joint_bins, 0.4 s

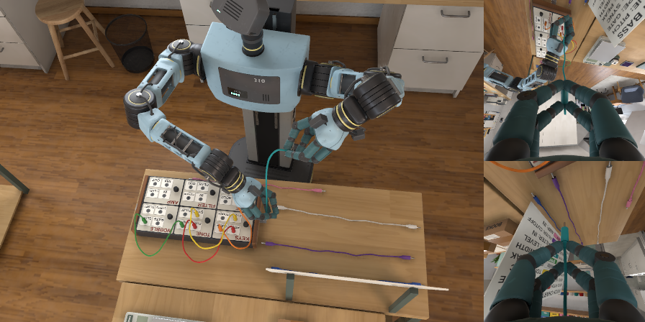R joints 105 11 -93 79 113 -51 -102, 508 158 211, 15 65 -74, -98 21 0, 2, tips 19 -8 131, 19 10 131, -19 6 130, -19 -5 131. L joints 142 37 -95 47 -41 106 56, 478 218 530, 25 -62 -75, 93 38 0, 0, tips 19 4 131, 19 -7 132, -19 -8 130, -19 9 130. Torso joints 646. Base. Camera 965 296 1383, -45 -19 -87, -26 96 -8

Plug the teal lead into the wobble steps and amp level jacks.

132 172 131 159 137 119 114 0 128 128 128 128 128 128 128 128 128 128 128 128 125 143 129 164 130 111 139 0 128 128 128 128 128 128 128 128 128 128 128 128 129 128 128 128
